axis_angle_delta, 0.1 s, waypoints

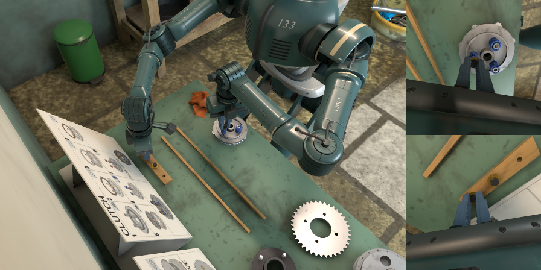R 570 -25 29, 1 0 -100, 49 87 0, 11. L 330 63 65, 1 -1 -100, -92 40 -2, 11. Base. Camera 788 506 889, -37 -45 -81, -77 64 0

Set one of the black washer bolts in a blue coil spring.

right position: 0.0 0.0 -0.3; rotation: 0.15 0.08 -0.99 0.9; gripper: 0.0
left position: 0.1 0.1 -0.1; rotation: 0.02 -0.01 -1.00 43.0; gripper: 0.0
base: 0.0 0.0 0.0
